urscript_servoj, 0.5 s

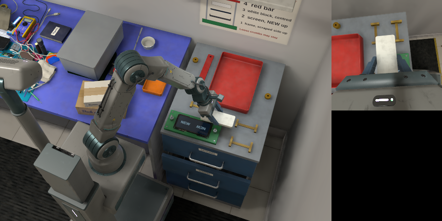R joints 24 25 -14 118 -46 23 -90, 426 -363 99, 6 -50 -86, -100 -10 -1, 58. Torso joints 427. Base. Camera -461 -603 1689, 44 25 -86, 43 -90 -4
servoj([0.4191, 0.4401, -0.2385, 2.0639, -0.8011, 0.3999, -1.5767])
rq_move(122)
set_torso([0.427])
set_base([0.000, 0.000, 0.0000])

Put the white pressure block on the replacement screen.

servoj([0.1065, 0.3547, -0.4124, 2.3513, -1.0689, 0.3352, -1.1405])
rq_move(128)
set_base([0.000, 0.000, 0.0002])
